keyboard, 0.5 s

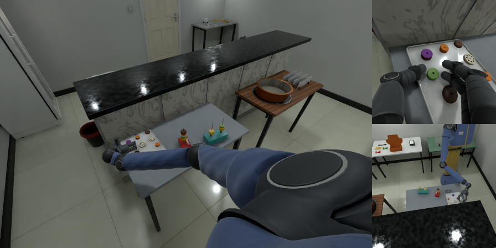R -403 914 769, 6 62 78, 97 -22 10, 35, tips 0 -30 177, 15 28 178, -15 28 178. Base. Head -38 42. Camera 956, 0 67 74, 100 0 0

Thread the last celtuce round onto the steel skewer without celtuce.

> f9 x1 thumb 0 2 0 middle 0 -1 0
